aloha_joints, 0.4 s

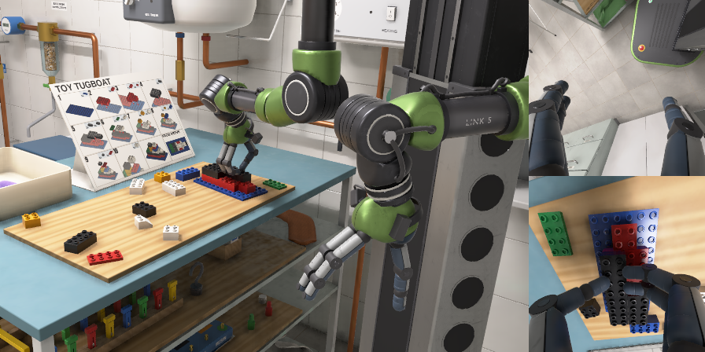R joints 68 -11 98 -41 -81 -96, 126 -540 55, -3 -1 -100, 84 54 -3, 15, tips 0 -17 127, 12 15 129, -12 15 129. L joints 1 -50 136 0 -109 -1, 148 224 139, 28 0 -96, -96 0 -28, 126, tips 0 75 145, 12 -74 147, -12 -74 147. Torso joints 724. Base. Camera 470 819 529, -28 -90 -32, -96 28 5
[0.015, -0.877, 2.370, -0.007, -1.908, -0.016, 1.00, 0.000, 0.075, 0.145, 0.012, -0.074, 0.147, -0.012, -0.074, 0.147, 1.189, -0.197, 1.711, -0.724, -1.412, -1.676, 0.12, 0.000, -0.017, 0.127, 0.012, 0.015, 0.129, -0.012, 0.015, 0.129, 0.724, 0.000, 0.000, 0.000]

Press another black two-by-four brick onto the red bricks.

[0.016, -0.878, 2.375, -0.008, -1.912, -0.018, 1.00, 0.000, 0.075, 0.145, 0.012, -0.074, 0.147, -0.012, -0.074, 0.147, 1.192, -0.200, 1.726, -0.716, -1.424, -1.692, 0.13, 0.000, -0.018, 0.127, 0.012, 0.016, 0.130, -0.012, 0.016, 0.129, 0.724, 0.000, 0.000, 0.000]
